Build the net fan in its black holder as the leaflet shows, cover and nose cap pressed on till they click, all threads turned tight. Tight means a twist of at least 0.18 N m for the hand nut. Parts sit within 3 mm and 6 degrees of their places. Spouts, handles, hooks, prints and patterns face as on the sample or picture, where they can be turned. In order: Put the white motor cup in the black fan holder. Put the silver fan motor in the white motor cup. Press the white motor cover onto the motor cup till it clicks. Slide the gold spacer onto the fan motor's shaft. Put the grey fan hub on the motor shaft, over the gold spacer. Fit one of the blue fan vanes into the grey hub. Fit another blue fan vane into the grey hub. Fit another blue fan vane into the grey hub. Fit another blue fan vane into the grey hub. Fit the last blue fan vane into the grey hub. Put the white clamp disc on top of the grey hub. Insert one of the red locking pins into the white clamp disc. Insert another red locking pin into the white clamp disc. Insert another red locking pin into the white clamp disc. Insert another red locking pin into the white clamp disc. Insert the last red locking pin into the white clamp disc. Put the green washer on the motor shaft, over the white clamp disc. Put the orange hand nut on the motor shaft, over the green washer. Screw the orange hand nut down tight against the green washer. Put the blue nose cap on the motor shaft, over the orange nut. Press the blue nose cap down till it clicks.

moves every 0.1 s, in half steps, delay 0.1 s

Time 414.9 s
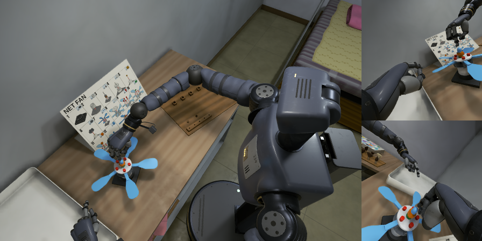C555 R445722360485593468439465428000t522543581i517549625m506544574r490540566l478538559e525678445 L426732302490582556560550438000t533422595i529391622m506460564r490463559l478462555e519700237

R501510502t500501500
R501510502
R500510500
R500510500
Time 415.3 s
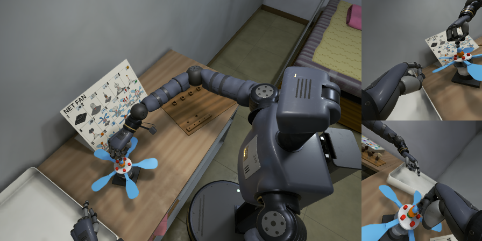C555 R445723360485593468439465429000t521544580i517548625m506544574r490540566l478538559e525679445 L426732302490582556560550438000t533422595i529391622m506460564r490463559l478462555e519700237

R500512500
R501516502
R501520502
R501524502
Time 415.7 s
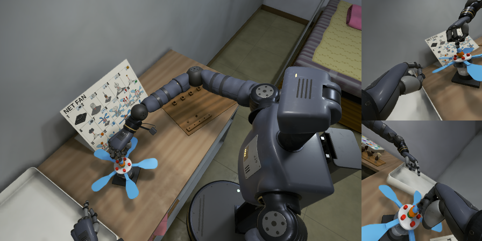C555 R445724360484593467439465429000t521544580i517548625m506544574r490540566l478538559e525680445 L427732302490582556560550438000t533422595i529391622m506460564r490463559l478462555e519700237

R501528502
R501530502
R501532502
Ri500499500
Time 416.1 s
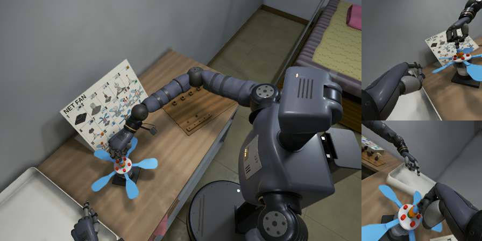C555 R445724360484593467440464429000t521544580i517548625m506544574r490540566l478538559e526681445 L427732302489582556560550438000t533422595i529391622m506460564r490463559l478462555e519700237

R501526502
R501516502
R501508502
R500498500
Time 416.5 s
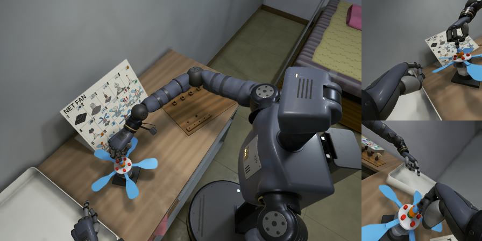C555 R445724360484593467439464429000t521544580i517548625m506544574r490540566l478538559e526681445 L427732302490582556560550438000t533422595i529391622m506460564r490463559l478462555e519700237

R500492500
R500486500
R500486500
hold
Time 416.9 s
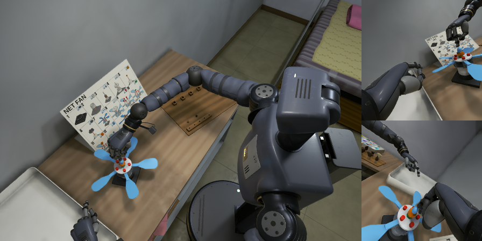C555 R444722360485593468439466428000t521544580i517548624m506544574r490540566l478538559e525679445 L426732302490582556560550438000t533422595i529391622m506460564r490463559l478462555e519700237

hold
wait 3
R503504501
R503508501
R500510500
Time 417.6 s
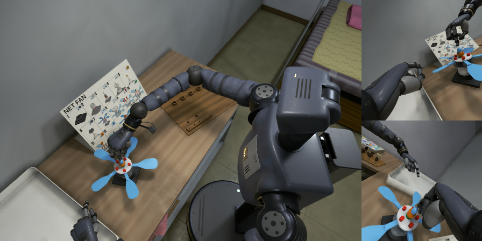C555 R445722360485593468439465428000t521544580i517548624m506544574r490540566l478538559e525679445 L426732302490582556560550438000t533422595i529391622m506460564r490463559l478462555e519700237

R500510500
R500512500e500498500
R500514500
R501516502
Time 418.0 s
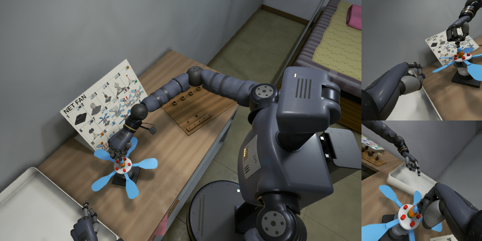C555 R445724360485593467439465429000t521544580i517547624m506544574r490540566l478538559e525680445 L426732302490582556560550438000t533422595i529391622m506460564r490463559l478462555e519700237

R501522502
R501526502
R500530500
R501534502
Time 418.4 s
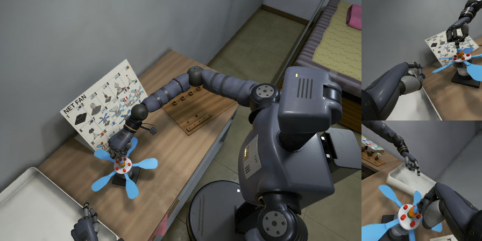C555 R444724360484593467439464429000t521544580i517548624m506544574r490540566l478538559e525680445 L427732302489582556560550438000t533422595i529391622m506460564r490463559l478462555e519700237

R501536502
hold
hold
R502524504
